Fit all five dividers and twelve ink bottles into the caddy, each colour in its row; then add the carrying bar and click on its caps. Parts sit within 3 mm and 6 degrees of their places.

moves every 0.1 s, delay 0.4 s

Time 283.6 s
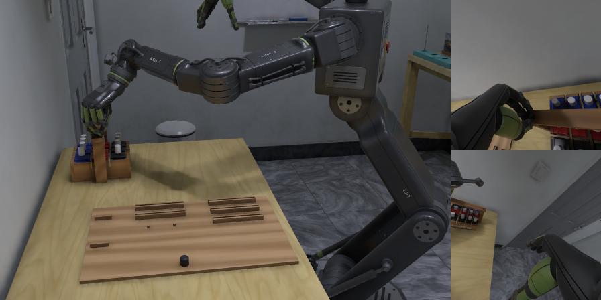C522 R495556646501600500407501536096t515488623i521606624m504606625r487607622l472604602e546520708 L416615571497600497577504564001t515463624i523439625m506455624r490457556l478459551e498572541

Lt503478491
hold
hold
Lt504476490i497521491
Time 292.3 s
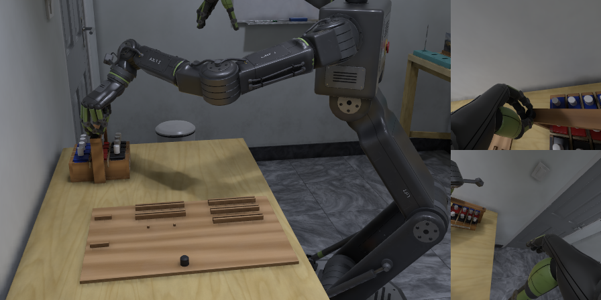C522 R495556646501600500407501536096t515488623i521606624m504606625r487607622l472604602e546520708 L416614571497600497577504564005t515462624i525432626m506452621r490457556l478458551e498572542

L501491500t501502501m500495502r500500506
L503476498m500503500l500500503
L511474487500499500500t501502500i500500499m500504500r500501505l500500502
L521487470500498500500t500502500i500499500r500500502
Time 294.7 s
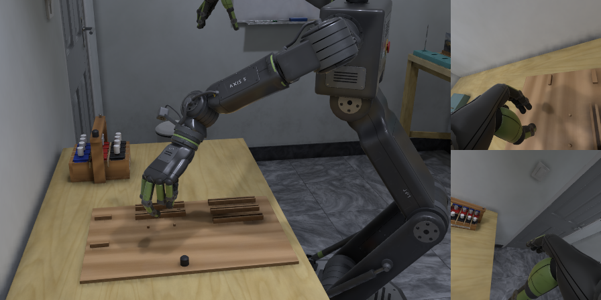C522 R495556646501600500407501536096t515488623i521606624m504606625r487607622l472604602e546520709 L470630486501600500568500574026t515473625i524433626m506432626r490460566l479461560e552542496

L507518491500499500500
L503508497
hold
L501498501
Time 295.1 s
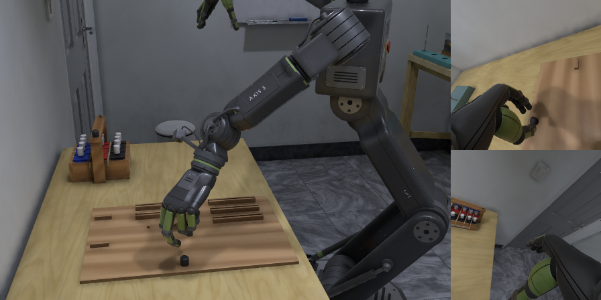C522 R495556646501600500407501536096t515488623i521606624m504606625r487607622l472604602e546520709 L479636472502600500566499575026t515473625i524433626m506432626r490460566l479461560e555539496

hold
hold
L501507499500500501500
L501515497
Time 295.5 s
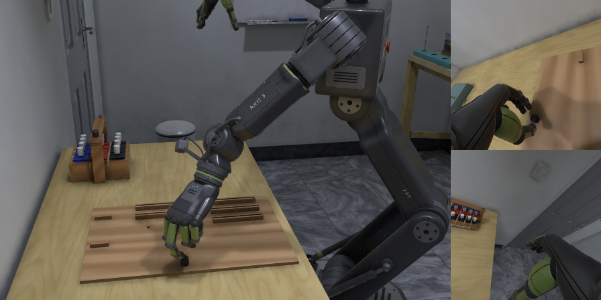C522 R495556646501600500407501536096t515488623i521606624m504606625r487607622l472604602e546520709 L480640470502600500565499576026t515473625i524433626m506432626r490460566l479461560e553541496

L500517498500500501500
L501516500
L501508501
L502504502
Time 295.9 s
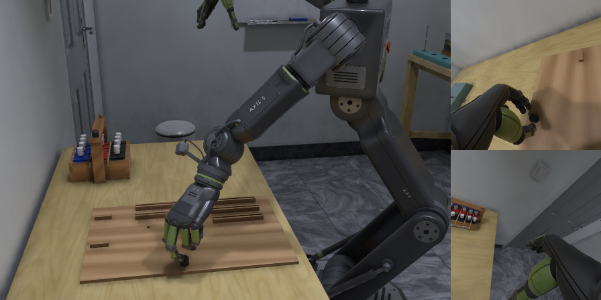C522 R495556646501600500407501536096t515488623i521606624m504606625r487607622l472604602e546520709 L480644470501600500565499576026t515473625i524433626m506432626r490460566l479461560e552543496

hold
Lm500501500
L501503501
L501496502t500501500
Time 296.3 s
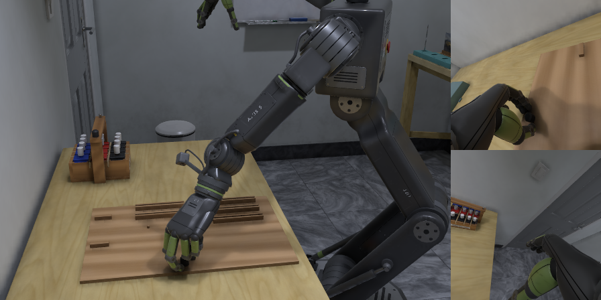C522 R495556646501600500407501536096t515488623i521606624m504606625r487607622l472604602e546520709 L480647469500600500565500576026t515473624i524433626m506432626r490460566l479461560e550545496

L501489504500500499500
L501484504500500499500
L502484504500500499500
L502489502
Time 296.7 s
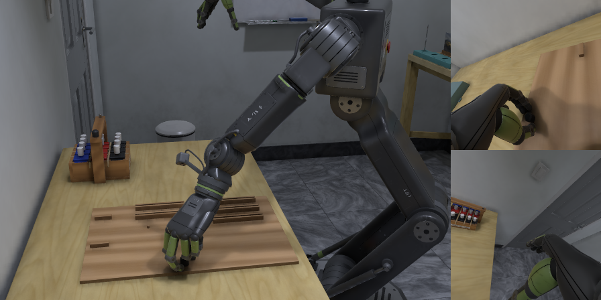C522 R495556646501600500407501536096t515488623i521606624m504606625r487607622l472604602e546520708 L480647469501600501565499576025t515473624i524433626m506432625r490460566l479461560e550545496

hold
hold
L501499500
hold
